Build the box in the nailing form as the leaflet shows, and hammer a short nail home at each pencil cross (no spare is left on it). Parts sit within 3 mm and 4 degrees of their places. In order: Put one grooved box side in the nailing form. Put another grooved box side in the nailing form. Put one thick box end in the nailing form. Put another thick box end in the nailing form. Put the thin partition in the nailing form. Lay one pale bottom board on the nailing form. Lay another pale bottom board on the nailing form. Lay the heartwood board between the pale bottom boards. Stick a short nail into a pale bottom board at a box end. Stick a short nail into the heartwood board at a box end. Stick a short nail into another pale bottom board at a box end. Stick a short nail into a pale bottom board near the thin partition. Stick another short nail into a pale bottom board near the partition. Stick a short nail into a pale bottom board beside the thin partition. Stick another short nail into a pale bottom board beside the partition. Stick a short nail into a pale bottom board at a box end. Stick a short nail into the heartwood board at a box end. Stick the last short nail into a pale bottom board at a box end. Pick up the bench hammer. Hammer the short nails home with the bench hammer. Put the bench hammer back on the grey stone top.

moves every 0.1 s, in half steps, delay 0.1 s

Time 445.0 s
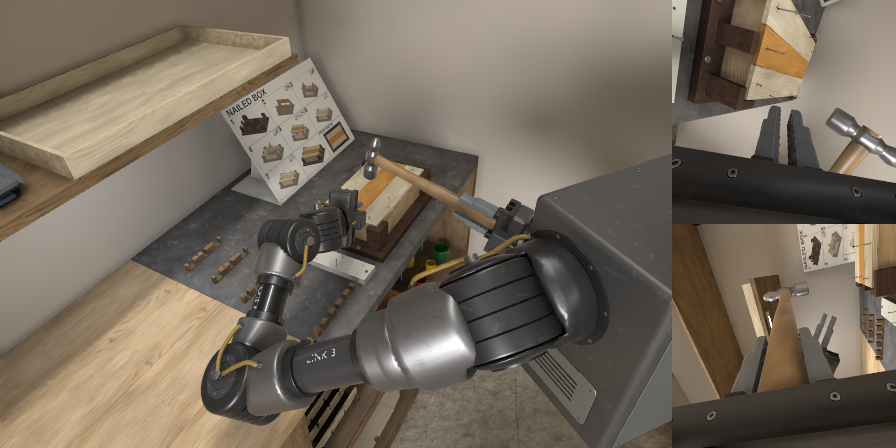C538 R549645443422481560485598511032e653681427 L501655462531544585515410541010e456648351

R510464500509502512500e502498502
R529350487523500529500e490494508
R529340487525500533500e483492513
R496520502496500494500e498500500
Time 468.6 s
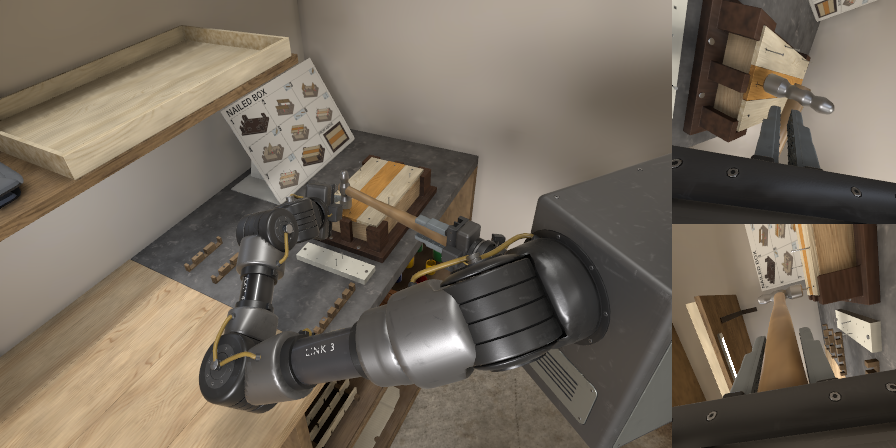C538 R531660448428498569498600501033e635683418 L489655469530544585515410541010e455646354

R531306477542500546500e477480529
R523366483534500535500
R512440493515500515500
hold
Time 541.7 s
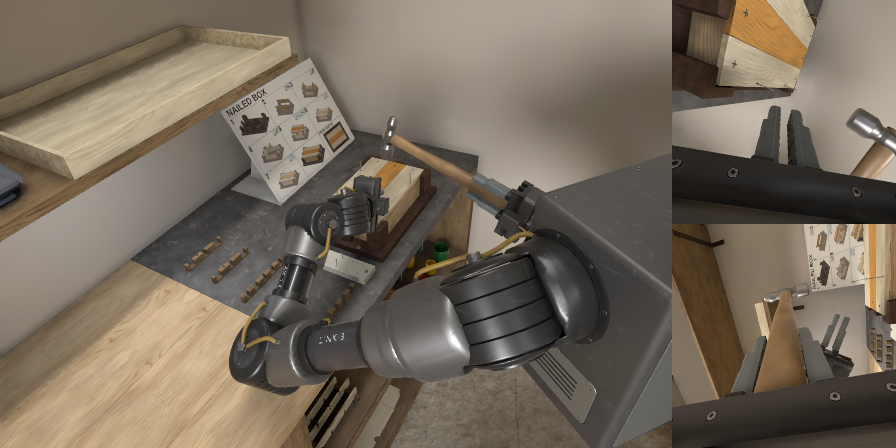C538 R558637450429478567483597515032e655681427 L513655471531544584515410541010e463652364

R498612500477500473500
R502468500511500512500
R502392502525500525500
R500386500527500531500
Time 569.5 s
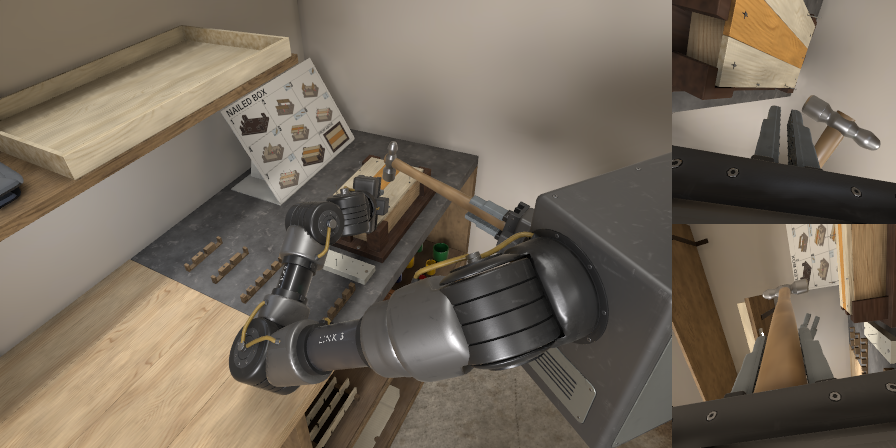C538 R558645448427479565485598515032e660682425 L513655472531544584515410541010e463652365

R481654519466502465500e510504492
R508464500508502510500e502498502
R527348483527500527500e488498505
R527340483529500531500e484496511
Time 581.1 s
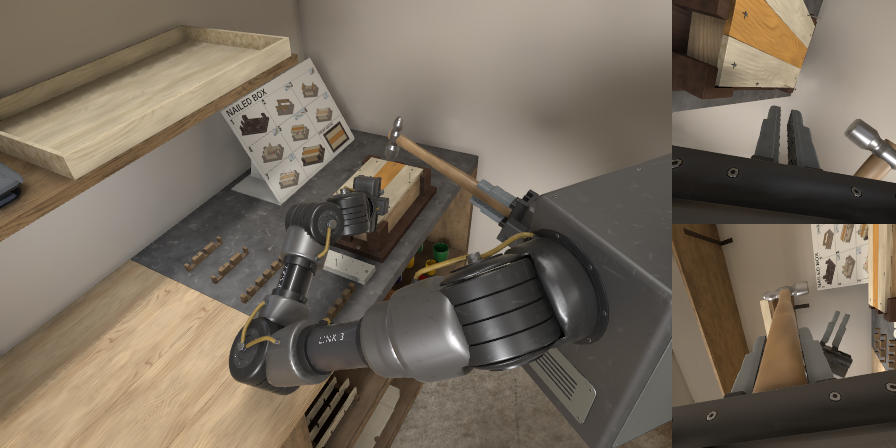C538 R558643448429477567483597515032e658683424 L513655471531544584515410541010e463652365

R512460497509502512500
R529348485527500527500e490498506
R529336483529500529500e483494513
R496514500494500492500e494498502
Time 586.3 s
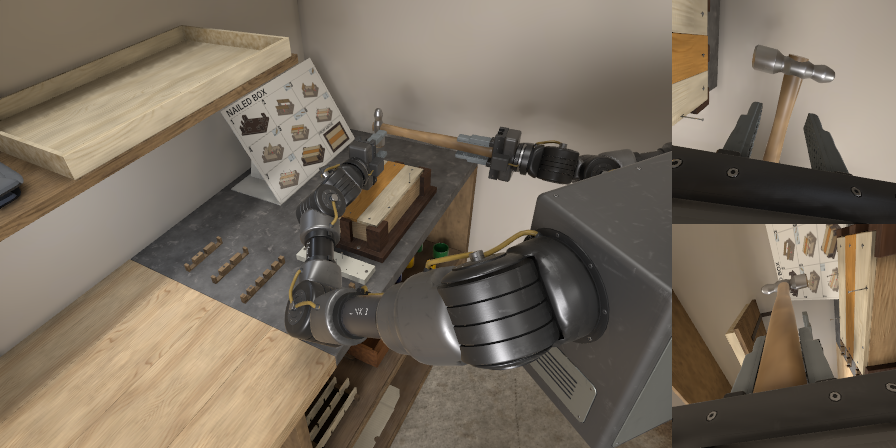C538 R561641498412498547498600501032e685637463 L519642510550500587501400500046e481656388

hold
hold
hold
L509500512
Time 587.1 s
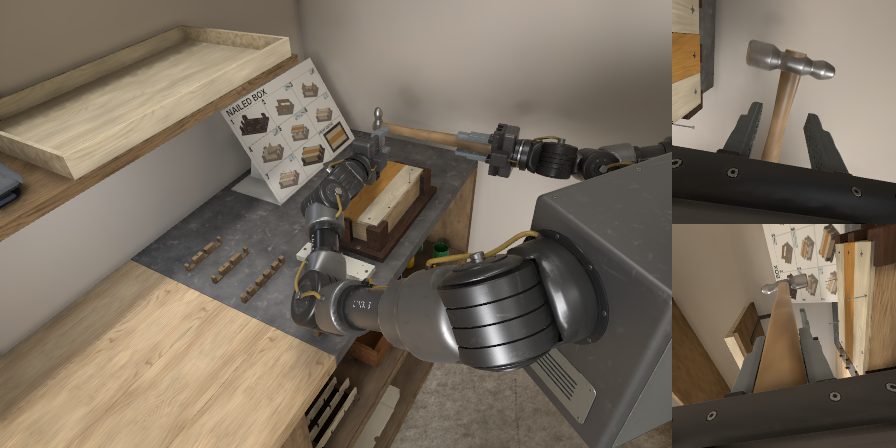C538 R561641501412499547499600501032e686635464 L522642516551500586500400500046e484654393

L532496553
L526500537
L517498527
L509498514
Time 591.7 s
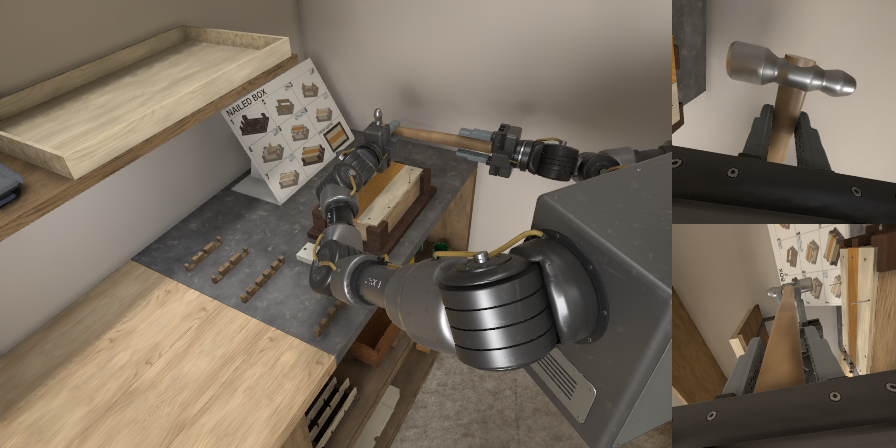C538 R562641502413496550497600502044e686637463 L529642527552500585499400500024e492648404

R498500506500504500500
R496498502
hold
hold
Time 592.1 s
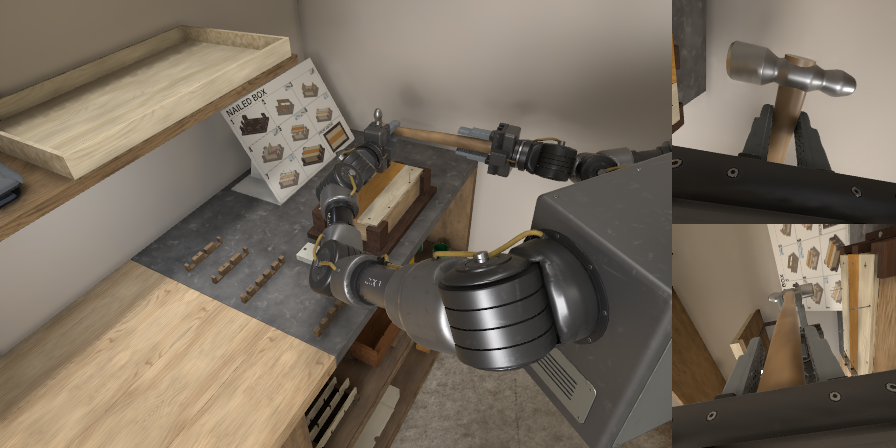C538 R562641503415496552497600503044e685637463 L529642527552500585499400500024e492648404

hold
R500498500500500500460
R500500500500500500460
R500500500500500500460
R500498498500500500490
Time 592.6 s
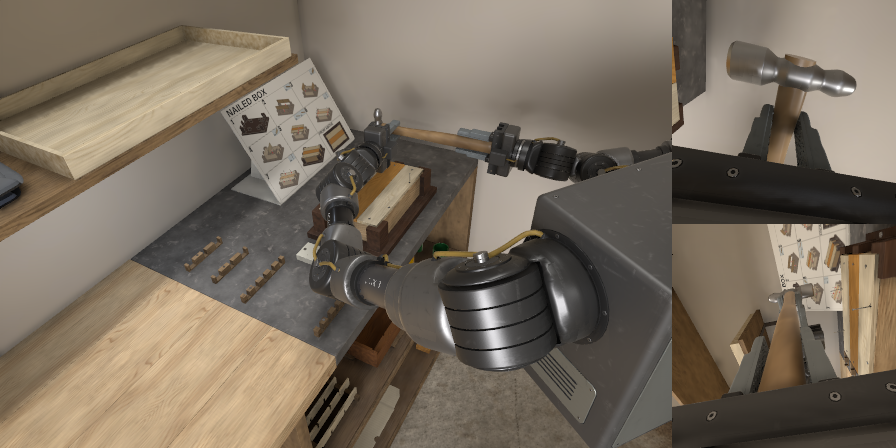C538 R562641503415497552498600502033e685637463 L529641527552499585499400500024e492648404

R500490498502500504490
R500492498502500504490
R500494500502500504490
hold
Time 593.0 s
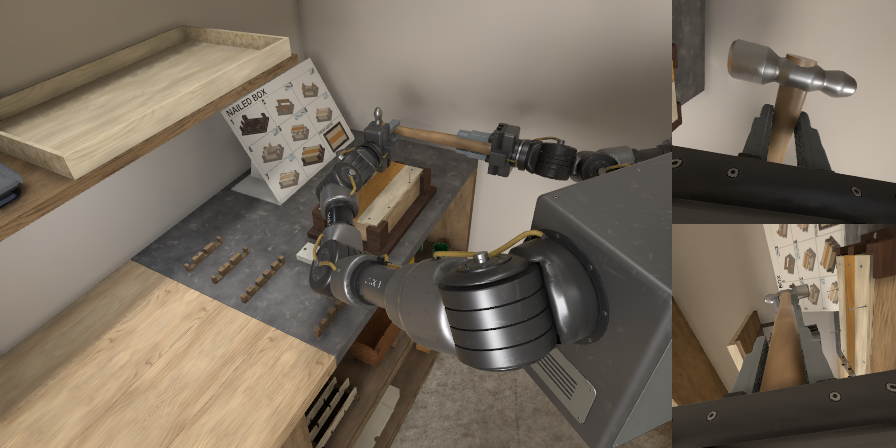C538 R562641503415499552499600501032e685637464 L529641527552499585499400500024e492648404

R500494500504500506500
hold
R500494498
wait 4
R500492500
R498492500
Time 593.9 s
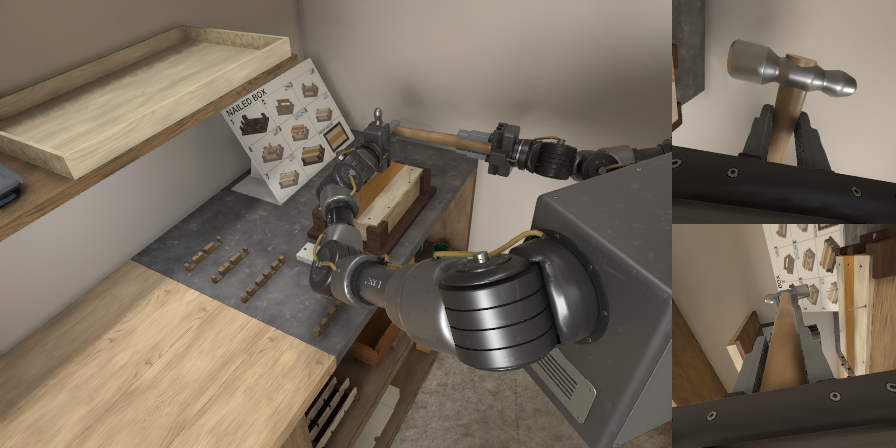C538 R562641503415499552499600501032e685636464 L529642527552499585499400500024e492648404

hold
hold
L502500498500500502522
hold
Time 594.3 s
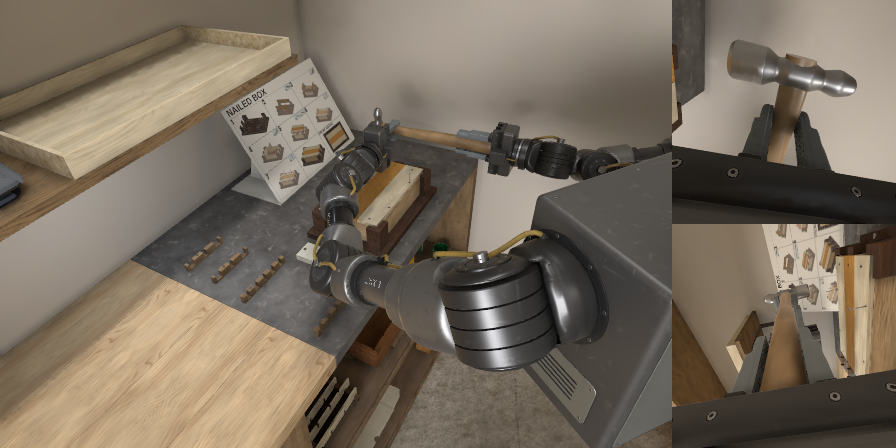C538 R562641503415499552500600501032e685636464 L528642527552499585499400500024e492648404

hold
hold
hold
hold
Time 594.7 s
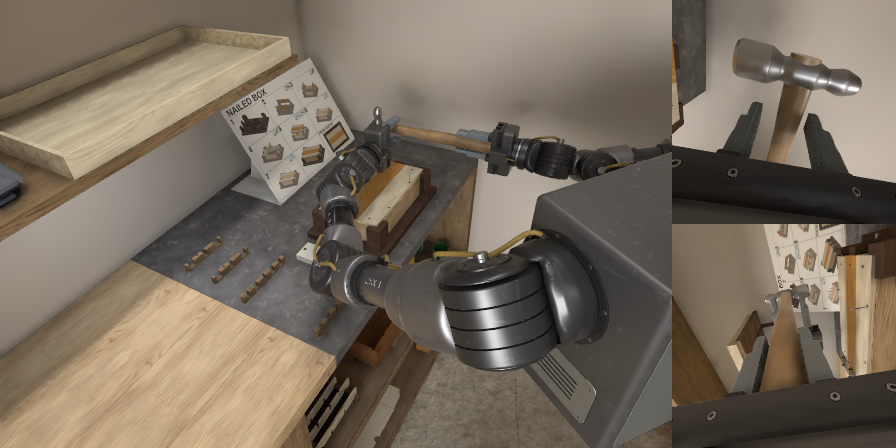C538 R562641503415498552499600501032e685636464 L529642526552500585499400500046e492648404

hold
L496498492
L489498482
L481498467
L474498455
L470498449
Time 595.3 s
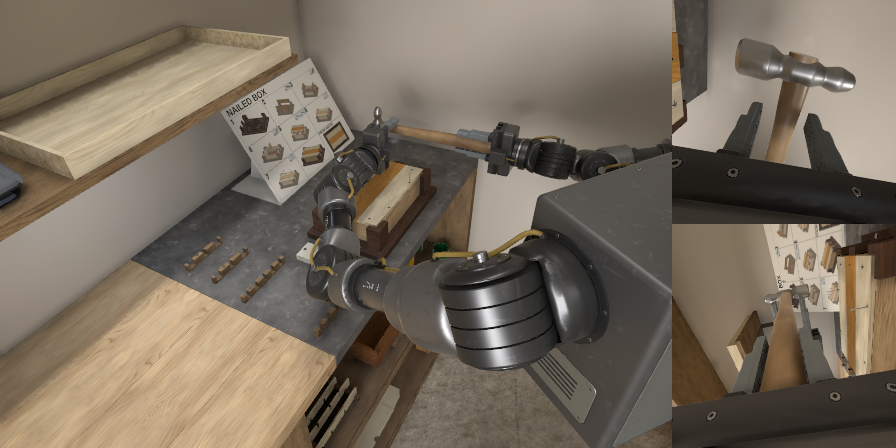C538 R562641503415498552499600501032e685636464 L527642524552500585499400500046e490649401

L470498447
L474498455
L480500463
L487500479
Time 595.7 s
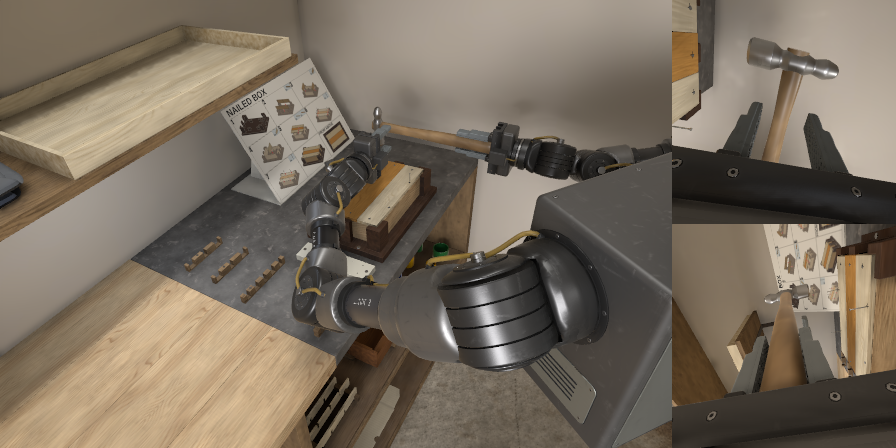C538 R562641503415499552499600501032e685636464 L521642514552500586500400500046e484653393

L496498490
hold
hold
hold
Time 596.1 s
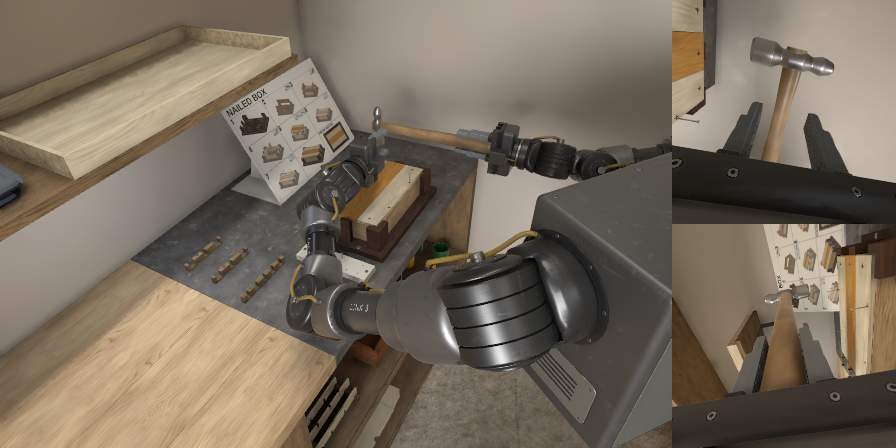C538 R562641503415499552499600501032e685636464 L520642512552500586499400500046e482654390

R501494482504500508500 L497502488494498502464
R502492462506502510500 L495504476486494507500
R503492436509502512500 L492506460476490511500
R502490420509502514500 L492506448471486515500
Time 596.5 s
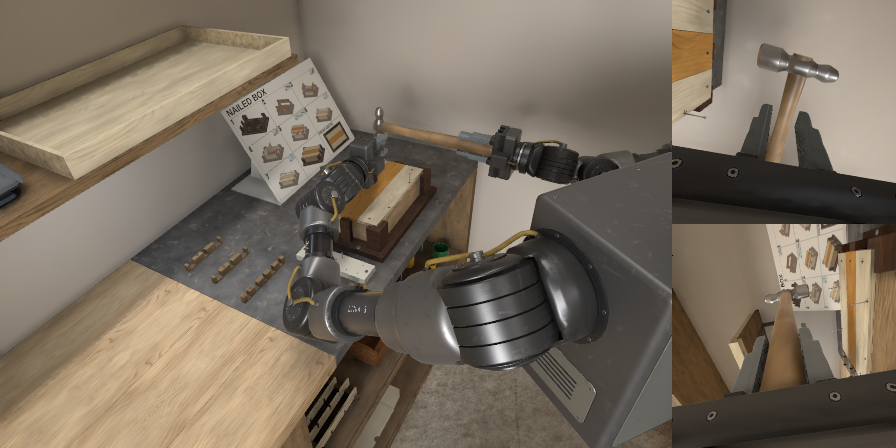C538 R562641499416496554497600503032e685639463 L519643509550506587502400506019e480654389

R502490412511502516500e485564467 L487508440467484517500
R502492410511504516500e478570463 L485510435467484517500
R504492410511504516500e474574457 L483518423467484517500
R502494410509504516500e470578449 L482528407469486515500
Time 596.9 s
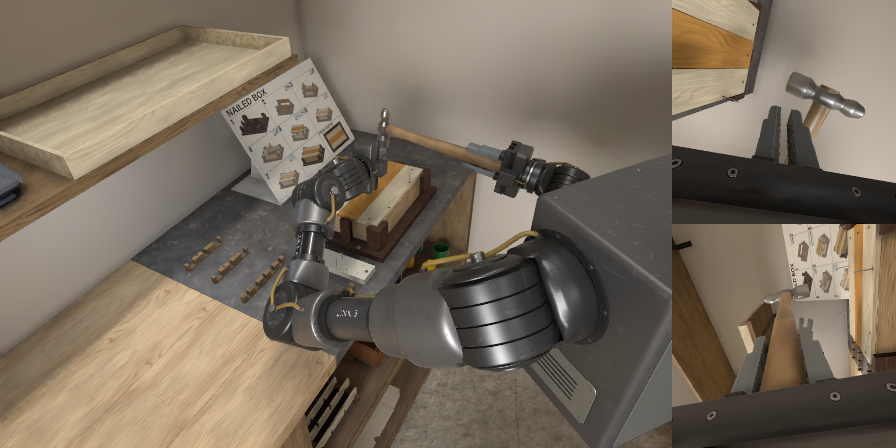C538 R563640485418488556491599508032e683649457 L517644499540527588510404525009e473652384

R502490410509504516500e467580441 L483536397478490511500
R502490408511504516500e465580435 L485544395488496507500
R504492406511504516500e467578429 L488544410
R504492410511504516500 L491532434
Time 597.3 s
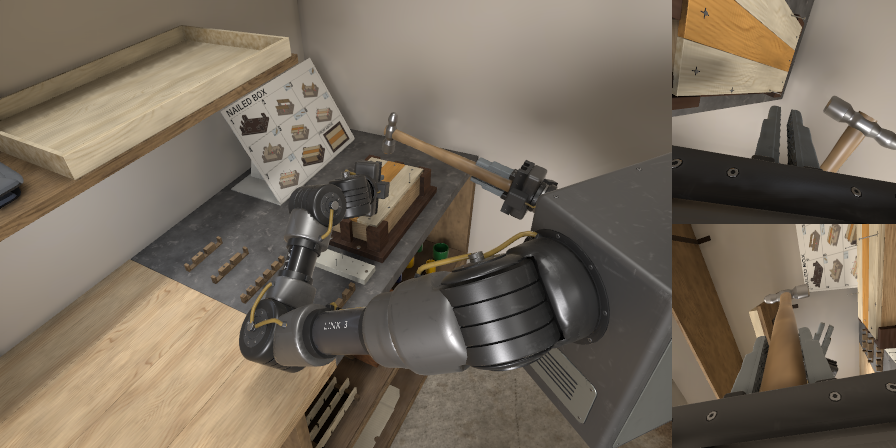C538 R564639466422479558483598513032e677665447 L513652478530543585515410540009e465650373

R503492426509502514500 L496518464
R502492446508502510500
R501494470506500508500
hold
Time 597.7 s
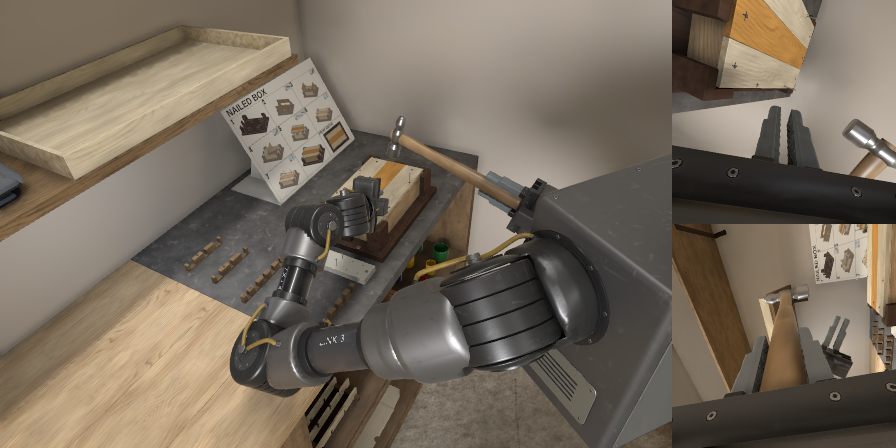C538 R565638453424473560479596517032e672676434 L513655472531543585515410540009e463652364

R500494496
R500492498506500506500
hold
R500496500506500508500
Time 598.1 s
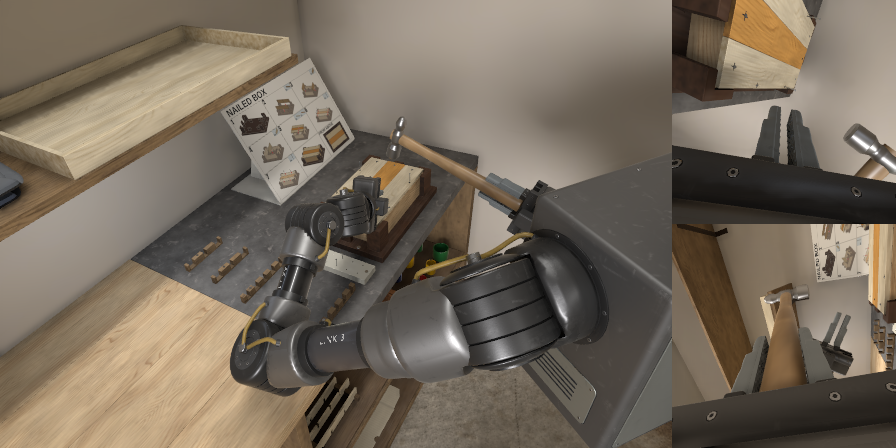C538 R565638452424472559477596517032e671677433 L513655472531543585515410541009e463652364

hold
hold
hold
R502494498
R496518500500500500500
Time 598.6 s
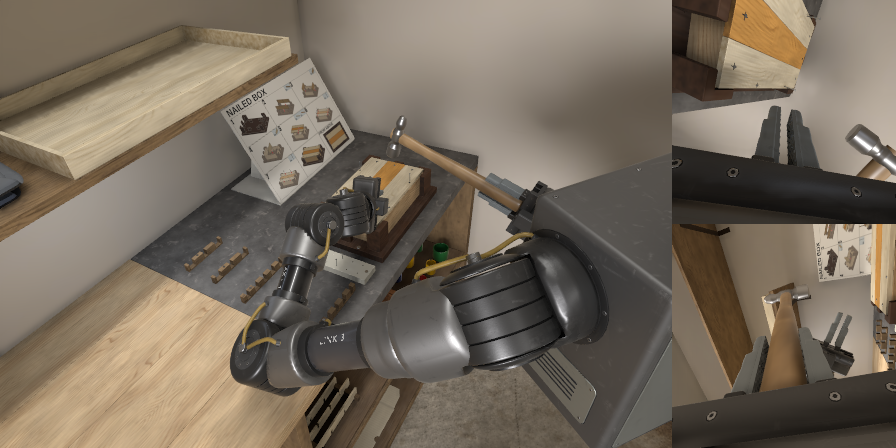C538 R565638452425471559477596518032e671677433 L513655472531543585515410541009e463652364

R475644513475500467500e504504492
R459754522451502438500e500504496
R479660513468502459500e498504496
R506458498509502512500e494502496
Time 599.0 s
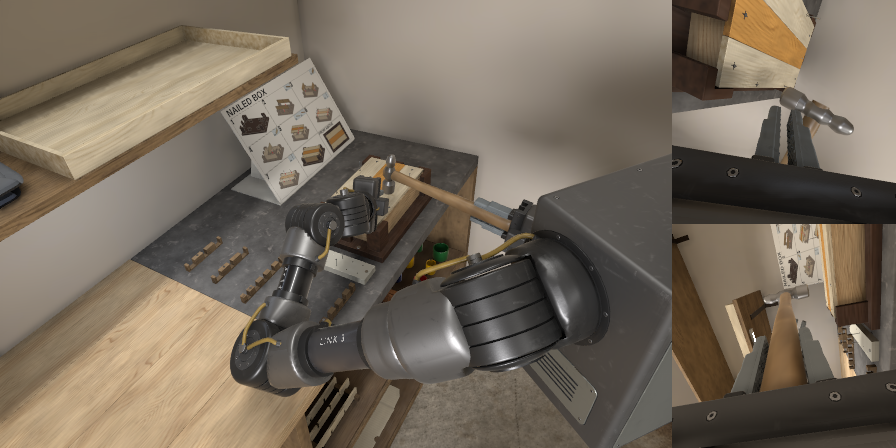C538 R560662454421497561498600502032e672677432 L513655472531543585515410541009e463653364

R523344485523502527490e490500502
R523338487521500527468
R496516500491500488500
R473698515460500450500e504498502
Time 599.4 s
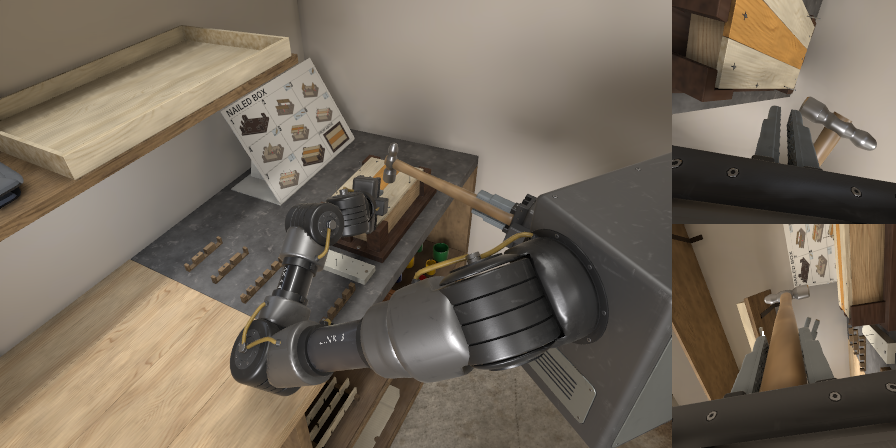C538 R563646453423480561485598512032e670678432 L513655472531543585515410541009e463652364

R481656513470500463500
R508464500509500512500
R523348487523500529500e492500502
R523342487525502531500e484500507
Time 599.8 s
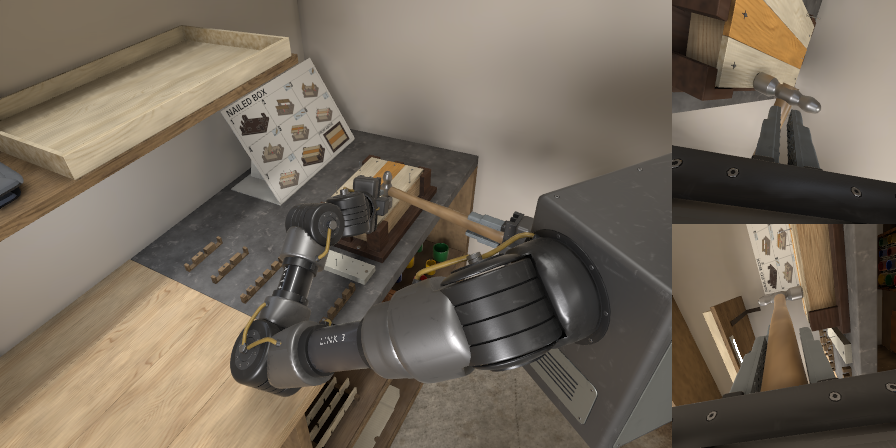C538 R560662454421495562496600503033e672678432 L513655472531543585515410541009e463652364

R496518500494500492500e496498504
R473700515460500452500e506498502
R483658515470500463500e510500498
R508466502508502510500e502500498
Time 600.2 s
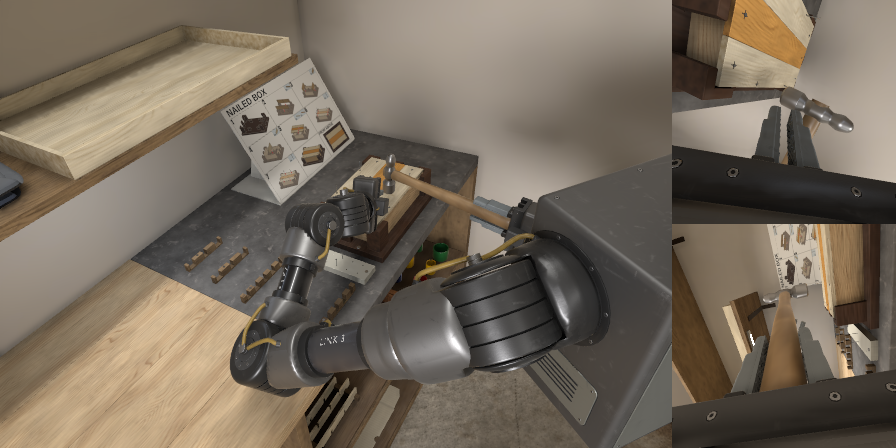C538 R560662454421500562500600500032e671677432 L513655472531543585515410540009e463652364

R525350487525502529500e492500502
R523340485525500533500e486498509
R496518500494500494500e498500502
R473698515462500450500e506498502
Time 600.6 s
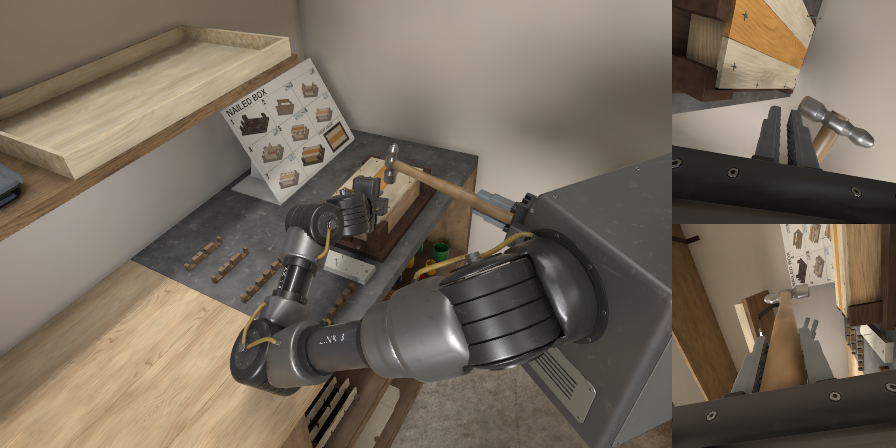C538 R562649453423485562488599509032e670677432 L513655472531543585515410541009e463652364

R483656513470500461500
R508462500509500512500
R523350487523500529500e492500502
R523342487525502531500e484498509
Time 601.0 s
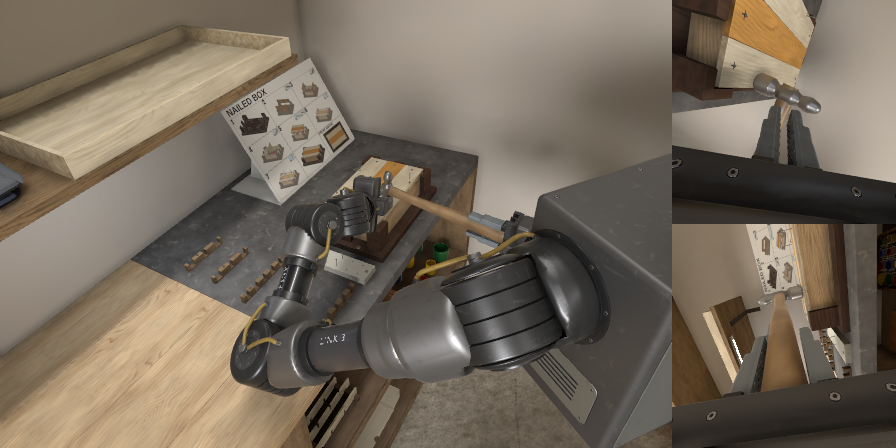C538 R560662454421495562496600503032e672677432 L513655472531543585515410541009e463652364

R496520500494500492500e496498504
R473700517460500452500e506498502
R483660515470500461500e510500498
R508464500509502512500e502500500
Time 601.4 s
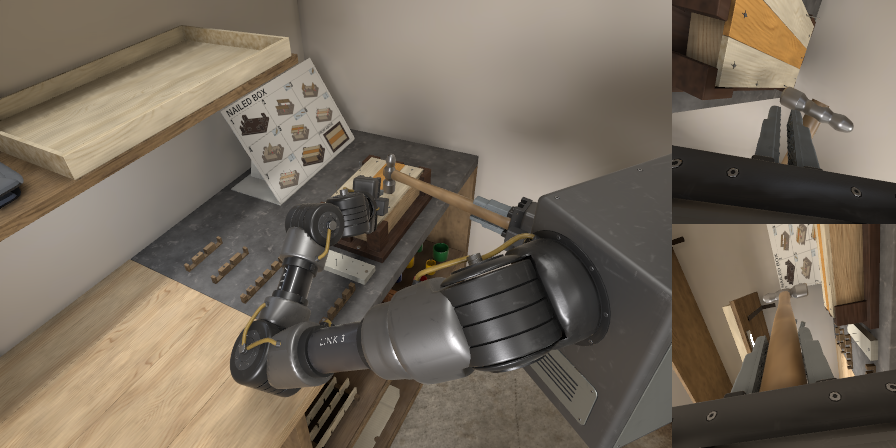C538 R560662454421500562500600500032e671677432 L513655472531543585515410540009e463652364

R523350485525502529500e492500502
R525316483532500539500e482498509
R519368487525500531500e486496511
R510442494
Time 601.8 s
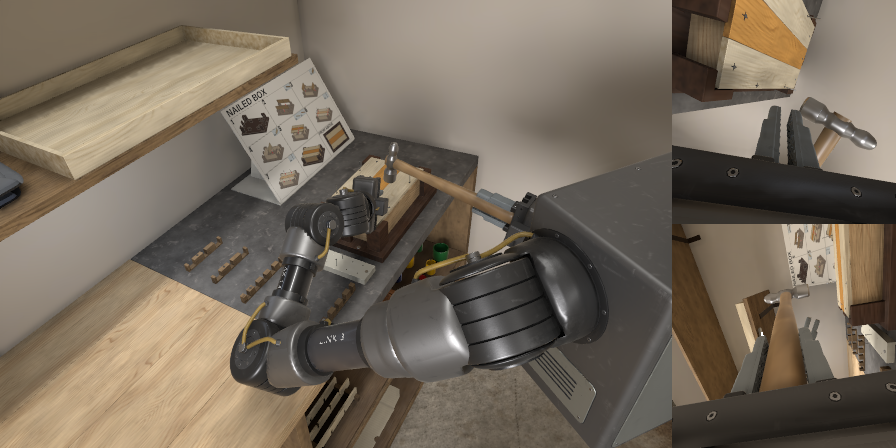C538 R563644453423480561484598513032e670677433 L513655472531543585515410541009e463652364

R504490498
R502496500504500506500
hold
hold
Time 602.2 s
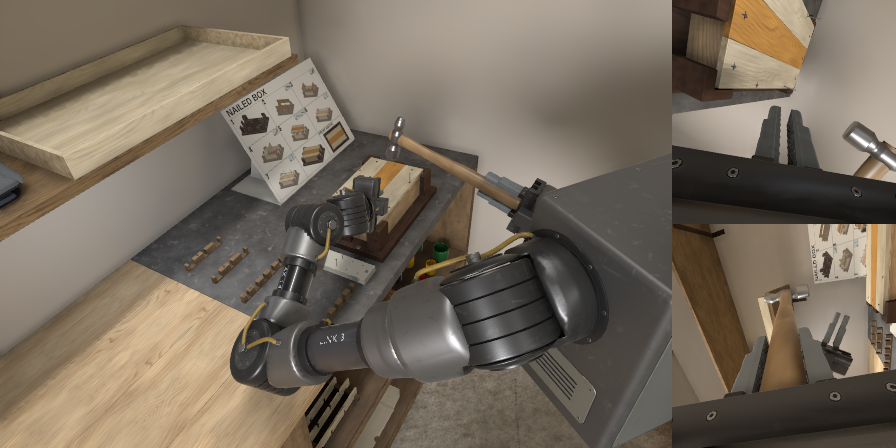C538 R564637452424474560480597516032e669677434 L513655472531543585515410541009e463652364

hold
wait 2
R500498500
hold
hold
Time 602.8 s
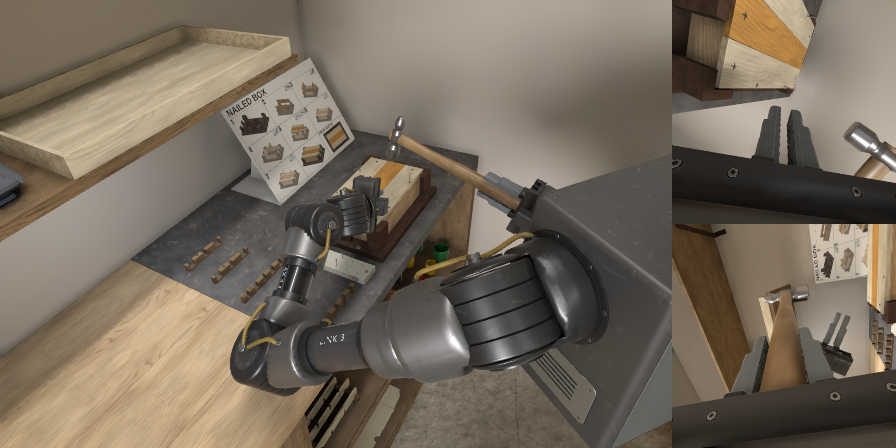C538 R564638452424474560479596516032e669677434 L513655472531543585515410541009e463652364

hold
R484494503504502504500 L484494509
R464492510502506504500 L467488519
R439492519502508504500 L443482535498498500500
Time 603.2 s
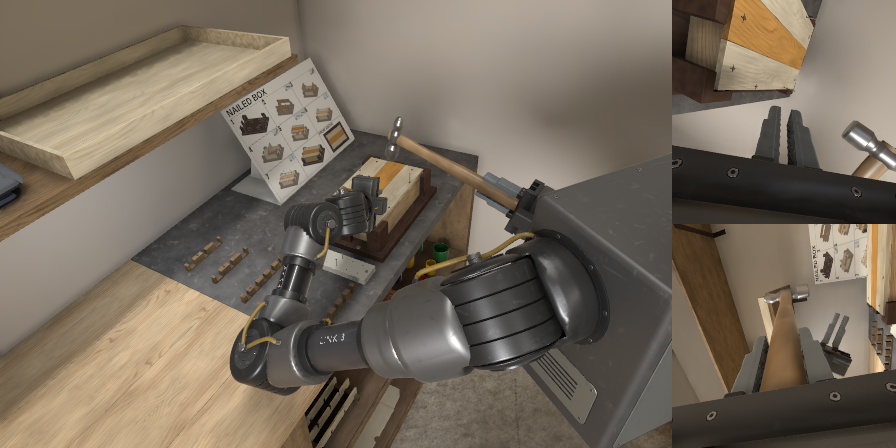C538 R562638453425474561480597517032e668677434 L511654473531543585515410540009e463652365

R421492526502510504500 L428482543
R413490530504512504500e400498500 L416486550
R413488530502512504500e398492499 L416496550
R413488528502512504500e400488496 L416506550
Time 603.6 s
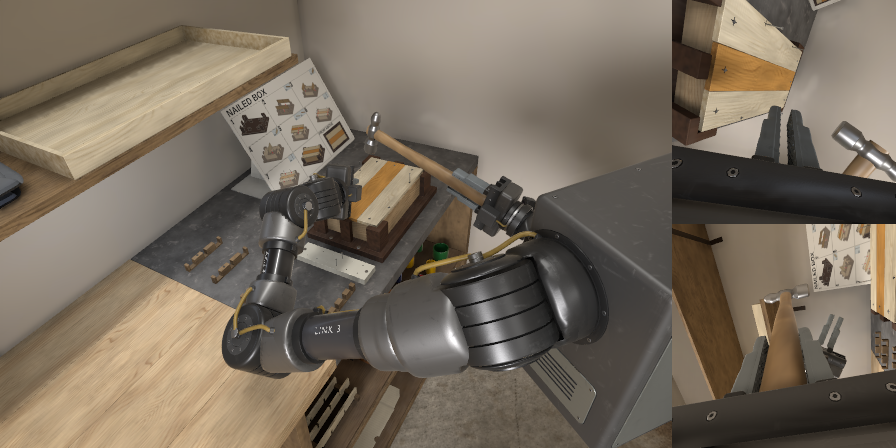C538 R547637458430475567482597517032e651678432 L497652481531544584515410542009e460647368

R413488526502510502500 L422514545
R413490528502512502500 L434516539
R415490526504510502500 L451514528
R431492521504508504500 L475506515
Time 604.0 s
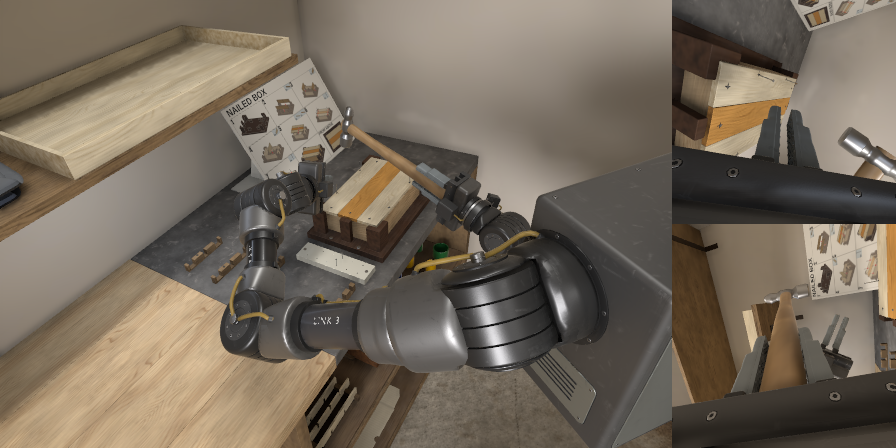C538 R532636463434477572484597516032e632676430 L484654489531544584515410542009e460643372

R449492514504506504500
R474492509 L502498500
hold
hold
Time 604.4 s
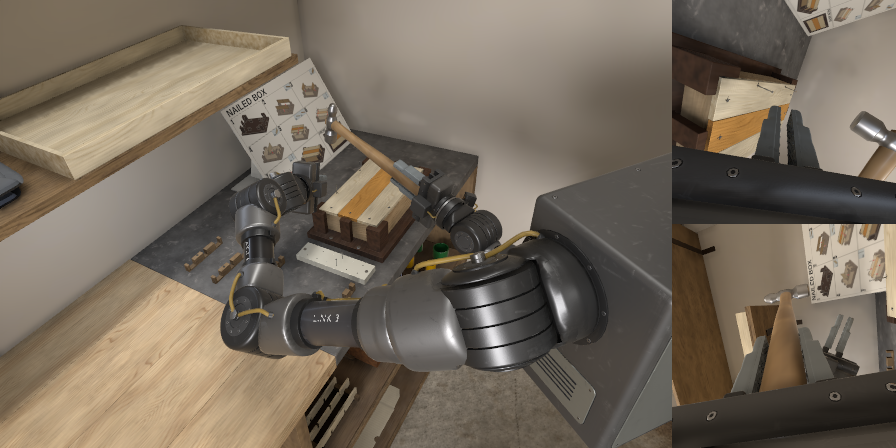C538 R521635466438477575485597517032e620673428 L481655491531544584515410541009e460642373

R502496498
R500496498506500504500
hold
R502496498506500506500
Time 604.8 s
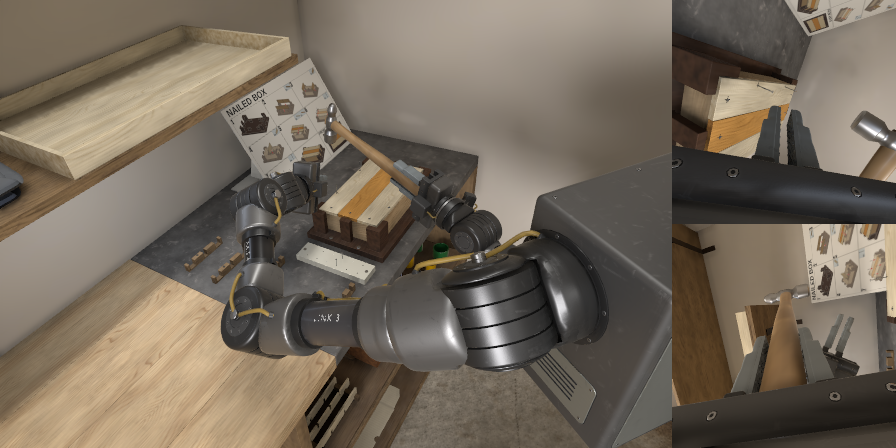C538 R521635466438477575485597517032e620673428 L481655491530544584515410542009e460642373

hold
R502496500
hold
R500548500492500490500e506506494
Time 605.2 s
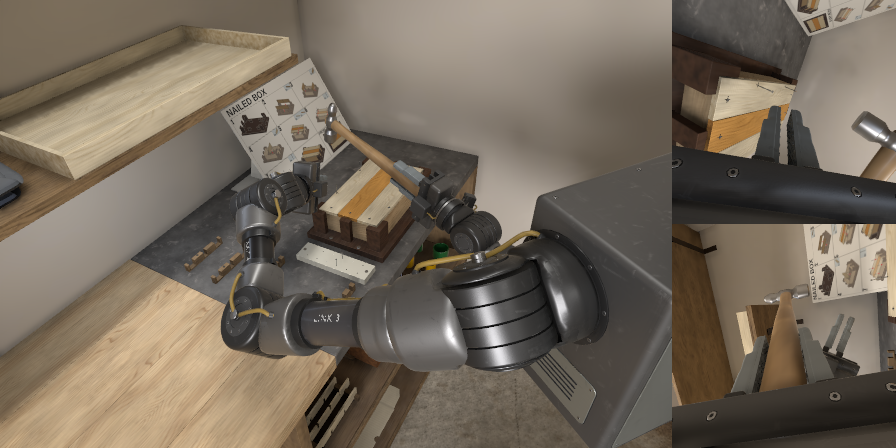C538 R521635466438476575484597518032e620673428 L481655491530544584515410542009e460642373

R502642496467500469500e519524471
R504650496465500468500e519526469
R504538498496500494500e506508492
R502424502521500517500e491488516
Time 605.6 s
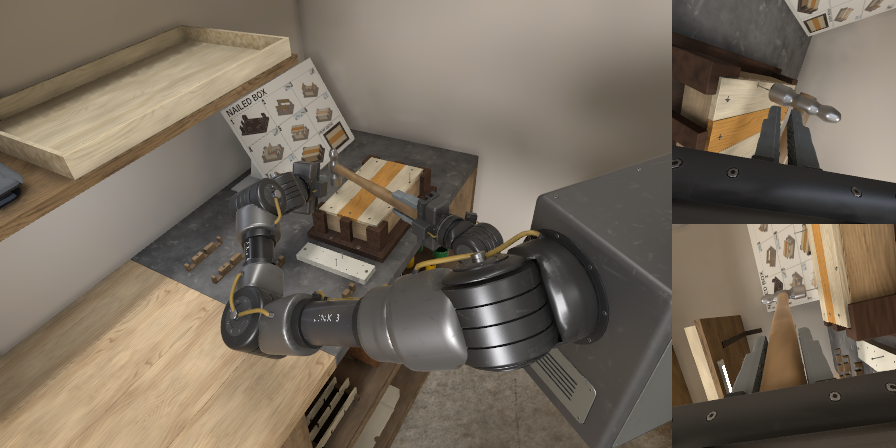C538 R521655466436499577500600500032e623676424 L481655491530544584515410542009e460642373

R500374504529500525500e481476527
R500438500517500515500e493488512
R502580496483500485500e511514481
R504630494467500473500e517524471
